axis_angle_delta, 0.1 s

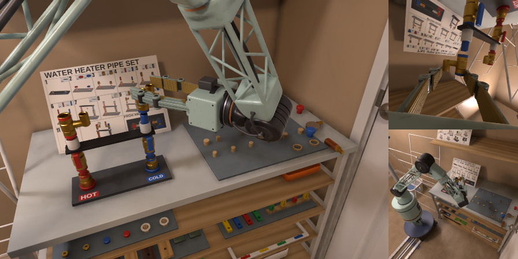R 720 -96 296, 13 99 0, -99 13 0, 72. Base. Camera 128 -505 623, 75 35 -55, 40 -92 -4

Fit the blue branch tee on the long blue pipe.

position: 0.0 0.0 -0.7; rotation: 0.85 0.53 -0.03 0.6; gripper: 6.1
base: 0.0 0.0 0.0
